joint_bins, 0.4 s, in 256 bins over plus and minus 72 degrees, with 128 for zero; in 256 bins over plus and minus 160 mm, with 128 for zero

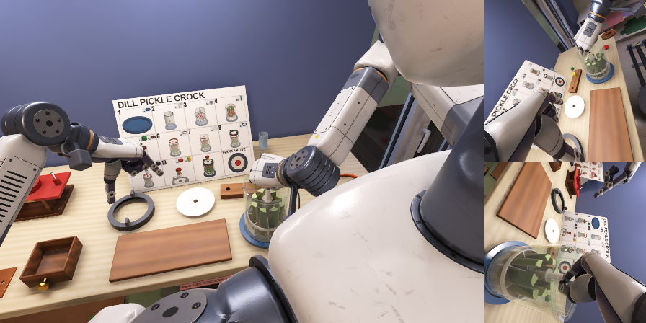R joints 110 16 -119 136 40 -85 72, 430 -46 146, 44 -44 -79, 70 72 -1, 0, tips 15 42 124, 17 52 125, 7 45 63, -10 43 56, -22 42 51. L joints 52 62 -33 109 99 -83 -28, 487 265 217, 1 0 -100, -38 92 0, 71, tips 16 12 123, 15 -105 124, 6 -44 74, -10 -40 66, -21 -39 60. Torso joints 744. Base. Camera 2 203 621, 72 -29 -63, -39 -92 -2

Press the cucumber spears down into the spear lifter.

127 125 131 126 135 122 134 0 128 128 128 128 128 128 128 128 128 128 128 128 128 128 128 128 128 128 128 128 128 128 189 128 128 128 128 128 128 128 128 128 128 128 128 128 128 128 128 128 128 128
